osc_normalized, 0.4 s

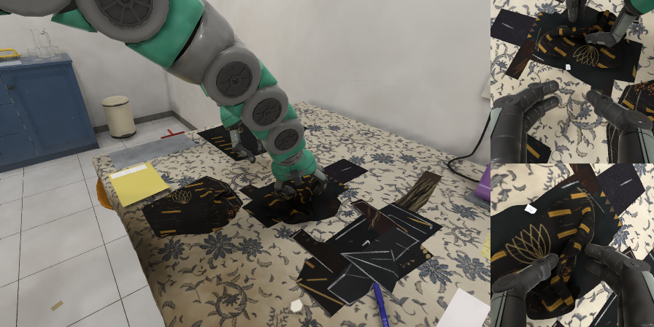R 856 -124 787, 48 16 -86, 82 -44 37, 34, tips 0 -26 145, 12 25 146, -12 25 147. L 799 11 840, 34 -39 -86, -88 -46 -14, 35, tips 0 27 146, 12 -25 146, -12 -25 146. Camera 503 -536 1180, 37 77 -52, 90 -44 -1

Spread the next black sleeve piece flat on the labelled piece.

[0.015, -0.011, 0.114, 0.000, 0.000, 0.000, 0.45, 0.000, 0.000, 0.000, 0.000, 0.000, 0.000, 0.000, 0.000, 0.000, 0.000, 0.000, 0.000, 0.000, 0.000, 0.000, 0.45, 0.000, 0.000, 0.000, 0.000, 0.000, 0.000, 0.000, 0.000, 0.000]
